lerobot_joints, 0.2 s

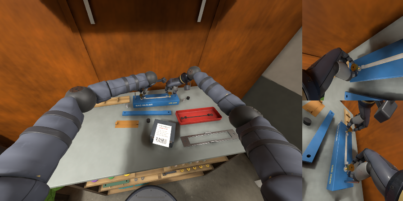R joints 71 25 -59 56 88 -64 -55, 706 -137 87, 19 -1 -98, 31 95 5, 12, tips 15 27 124, 16 62 126, 7 45 63, -10 43 56, -22 42 50. L joints 85 8 -92 63 46 -87 77, 686 67 89, -3 20 -98, -93 -37 -5, 12, tips 15 -27 124, 15 -63 125, 7 -45 62, -10 -42 56, -22 -42 51. Torso joints 631. Base. Head 0 43. Camera 133 0 548, 73 0 -68, 0 -100 0
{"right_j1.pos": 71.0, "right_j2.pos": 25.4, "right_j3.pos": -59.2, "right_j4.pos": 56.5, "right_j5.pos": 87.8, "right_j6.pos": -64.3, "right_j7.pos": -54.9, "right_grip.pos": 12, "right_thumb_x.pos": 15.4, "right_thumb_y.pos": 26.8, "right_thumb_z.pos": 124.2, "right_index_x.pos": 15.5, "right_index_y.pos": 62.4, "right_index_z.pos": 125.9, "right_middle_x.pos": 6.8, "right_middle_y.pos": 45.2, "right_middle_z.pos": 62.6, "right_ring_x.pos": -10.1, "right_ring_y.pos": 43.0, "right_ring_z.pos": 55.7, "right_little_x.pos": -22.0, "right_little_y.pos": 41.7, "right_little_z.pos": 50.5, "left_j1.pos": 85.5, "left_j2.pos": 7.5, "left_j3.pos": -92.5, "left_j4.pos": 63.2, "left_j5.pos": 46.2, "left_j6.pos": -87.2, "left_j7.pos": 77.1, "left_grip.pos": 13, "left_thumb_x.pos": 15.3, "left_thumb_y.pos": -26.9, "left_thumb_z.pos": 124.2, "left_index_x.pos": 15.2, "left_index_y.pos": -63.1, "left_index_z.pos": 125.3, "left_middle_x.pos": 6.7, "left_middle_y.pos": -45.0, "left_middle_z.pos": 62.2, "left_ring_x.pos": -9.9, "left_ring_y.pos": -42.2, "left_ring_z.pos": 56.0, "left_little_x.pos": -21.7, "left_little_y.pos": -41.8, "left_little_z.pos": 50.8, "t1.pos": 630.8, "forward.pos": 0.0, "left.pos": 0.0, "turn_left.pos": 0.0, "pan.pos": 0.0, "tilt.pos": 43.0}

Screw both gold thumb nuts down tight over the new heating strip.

{"right_j1.pos": 70.3, "right_j2.pos": 25.3, "right_j3.pos": -59.1, "right_j4.pos": 56.0, "right_j5.pos": 87.7, "right_j6.pos": -63.8, "right_j7.pos": -55.6, "right_grip.pos": 0, "right_thumb_x.pos": 17.0, "right_thumb_y.pos": 40.9, "right_thumb_z.pos": 121.3, "right_index_x.pos": 17.5, "right_index_y.pos": 48.9, "right_index_z.pos": 121.7, "right_middle_x.pos": 6.8, "right_middle_y.pos": 44.5, "right_middle_z.pos": 62.5, "right_ring_x.pos": -10.2, "right_ring_y.pos": 43.2, "right_ring_z.pos": 55.6, "right_little_x.pos": -21.6, "right_little_y.pos": 41.7, "right_little_z.pos": 50.4, "left_j1.pos": 84.8, "left_j2.pos": 7.4, "left_j3.pos": -92.7, "left_j4.pos": 62.7, "left_j5.pos": 45.7, "left_j6.pos": -86.6, "left_j7.pos": 77.3, "left_grip.pos": 0, "left_thumb_x.pos": 16.0, "left_thumb_y.pos": -40.0, "left_thumb_z.pos": 120.5, "left_index_x.pos": 17.1, "left_index_y.pos": -50.8, "left_index_z.pos": 121.5, "left_middle_x.pos": 6.7, "left_middle_y.pos": -45.0, "left_middle_z.pos": 62.1, "left_ring_x.pos": -10.4, "left_ring_y.pos": -41.7, "left_ring_z.pos": 56.6, "left_little_x.pos": -21.3, "left_little_y.pos": -41.8, "left_little_z.pos": 50.6, "t1.pos": 630.8, "forward.pos": 0.0, "left.pos": 0.0, "turn_left.pos": 0.0, "pan.pos": 0.1, "tilt.pos": 43.0}
